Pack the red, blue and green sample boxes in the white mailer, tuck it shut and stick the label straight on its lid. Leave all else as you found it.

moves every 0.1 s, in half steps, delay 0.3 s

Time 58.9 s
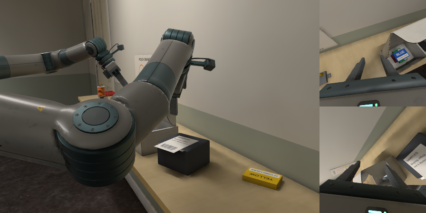C512 R513538454505565576466572440095e475529332 L470545515557582500515490402060e359504557

R476496523 L510496459
R479498522 L510498466
R481500519 L508498472
R477508507503500495500 L501502477
R472516492506500490483 L490508479
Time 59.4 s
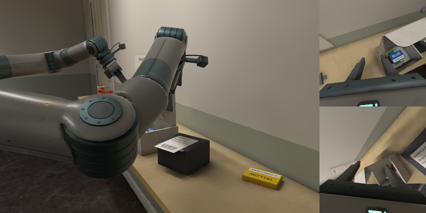C512 R509537459505565576466572440095e475527336 L473545508557582501515490402060e365504555

R463524479511500483500 L478518479
R459526474515500476495 L467528477
R456530472517500473500 L465534478
R458536473515498472495 L465540480
R459540474515498472500 L469542482
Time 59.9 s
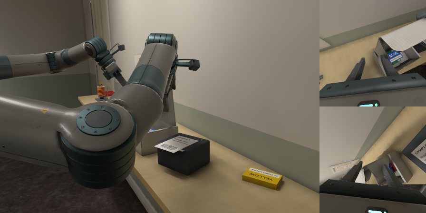C512 R505539459509562578470576443074e475530334 L472546504557582501515490402060e367504554

R464546475515498472495 L471544486
R467550477515500472500 L474548488
R472550477515500472492 L478550491
R473548478515500472500 L481550493e492524502
R474540481515498472496 L483548497e492520502
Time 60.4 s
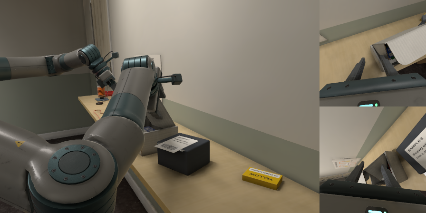C512 R498546454519551584485586451065e469540321 L466554501557582501515490402060e364508555

R481530485 L481530507
R486522491506500487500 L474512514500502500460
L452496505502504504460
L428494487505508510476
L417484452505510515500
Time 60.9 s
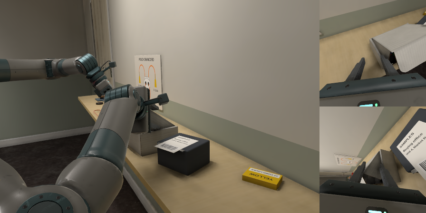C512 R493554451527539588500591459054e461551312 L463562500557582500515490402056e361512556

L417474419505512518500
L431464392505512518500
L449460375507514519500
L476458366506512516500
L502460366506512516500
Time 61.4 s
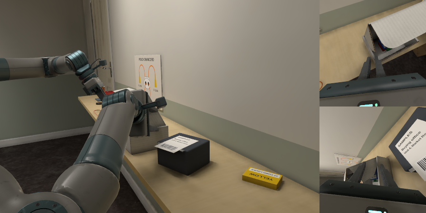C512 R493555451528538588502591460054e460553311 L450560494552586499511493401016e358510558

L527462368505510515500
L546466371505510515500
R498498499 L560468375504510512500
L569472380504508509500
L574480398502508508500
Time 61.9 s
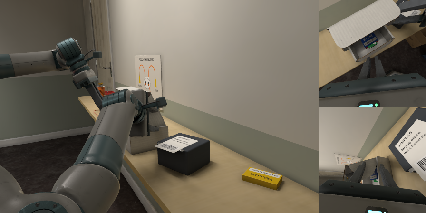C512 R493555450528538588502592460054e460553311 L448553470543590499503498400016e379501547

L576490418501506506500
L556496448
hold
hold
hold
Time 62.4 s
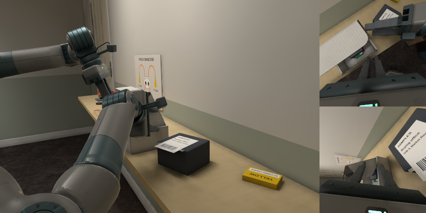C512 R493555450528538588502592460054e460553311 L462549449536593499498500400016e401496528

hold
L498498499500500500500
hold
hold
hold
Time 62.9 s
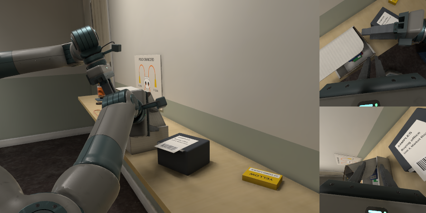C512 R493555450528538588502592460054e460553311 L465549447536593499498500400016e404496524

hold
R496498502 L496498502
R496496502
hold
R496496502 L496498502
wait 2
R505478492496500510535 L479496510500502500500
R515458484490502520500 L459494519500504500500e476492527
R521438482485504528500 L442494527500506500500
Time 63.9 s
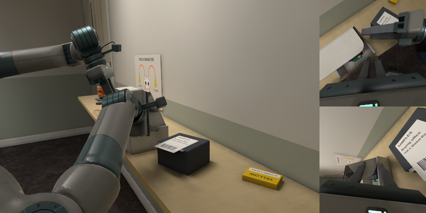C512 R493555450528538588502592460054e460553311 L465549447536593499498500400016e404495524

R519430488481504533500e545414526 L437494529500508500500
R513434499481504533500 L450496523
R506442509483504530500
R490460531489502521500
R475476551
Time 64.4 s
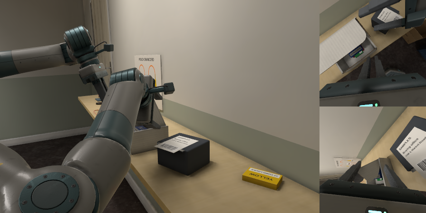C512 R496547448523548585488588454089e465545312 L457548451536593498495500400016e400494529

R468488558
R470496552
R473510528502500497500
R476524504503500492480
R473538487507500485500
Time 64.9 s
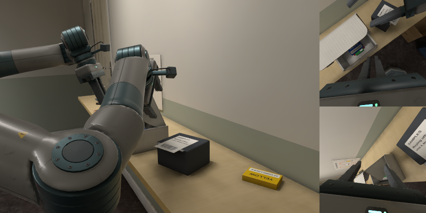C512 R494541455518555581478583448089e471537322 L455548452536593498494500400016e398494531

R470542481511500479475
R466554479512500474500
R465570480510500473491e459568453
R470548488514500471500e461564461
R468538494513500473497e463558472
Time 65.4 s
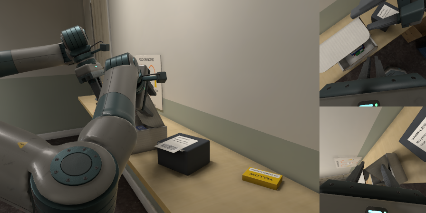C512 R489544455522550583484586452062e469541322 L455548452536593498494500400016e398494531

R475528498511500479500
R477522502
R481518504
hold
hold
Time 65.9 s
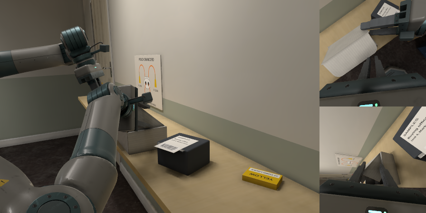C512 R486552453531538587498592460054e462553315 L454549452534594498494500400016e398494531

R482514505
hold
hold
L497488493500506493500
L487480487498510492500
L487470487499514490500
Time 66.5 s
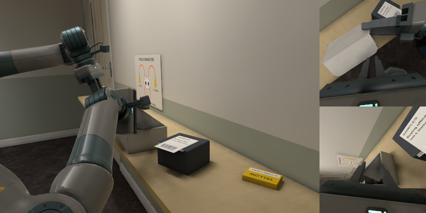C512 R485553453532536587499592462054e460556314 L453549452534594498495500400016e398494531

L493464489498516492500
L502470494
hold
L504490498
L504494498499504497500
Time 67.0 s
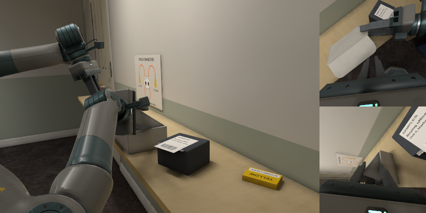C512 R484554453532537587500592461053e460556314 L451545451536593496489500401016e397493532

hold
hold
hold
hold
L489498495
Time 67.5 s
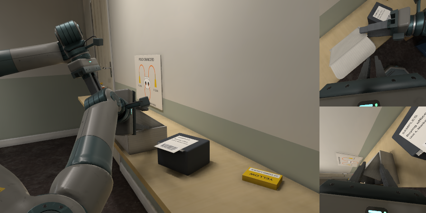C512 R484554453531537587500592461053e460556314 L451544451536593495487500401016e396492532

L477498492
L474498493
hold
hold
hold
hold
